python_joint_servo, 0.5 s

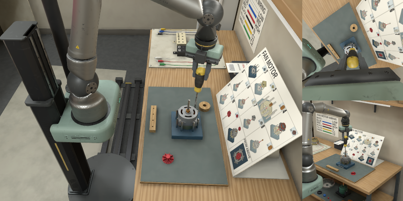R joints -48 11 -57 104 11 70 -79, 472 -18 258, 1 1 -100, 91 -40 0, 31. Torso joints 470. Base. Camera 342 -717 802, -5 72 -69, 100 5 -2
arm.servo_j([-0.836, 0.198, -1.001, 1.817, 0.187, 1.218, -1.375])
arm.gripper.move(0.031)
torso.move(0.470)
base.move(0.000, 0.000, 0.000)

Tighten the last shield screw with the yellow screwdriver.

arm.servo_j([-0.986, 0.274, -1.208, 1.817, 0.262, 1.224, -0.397])
arm.gripper.move(0.022)
